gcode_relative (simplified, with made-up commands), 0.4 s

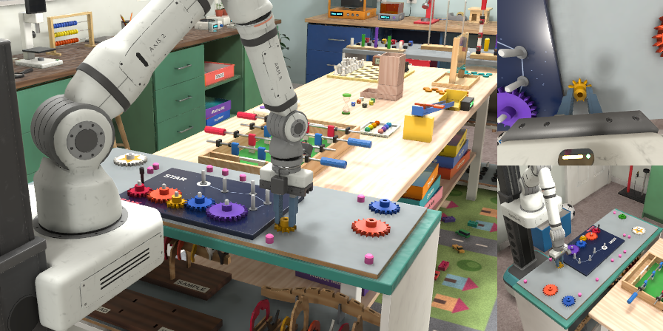R 490 -197 36, 1 0 -100, 0 -100 0, 23. Base. Camera -703 -770 637, 82 46 -34, 49 -87 0

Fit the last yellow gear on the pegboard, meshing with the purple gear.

G91 G1 X1.0 Y1.8 Z25.1 A0.0 B0.0 C-1.0 S0.0
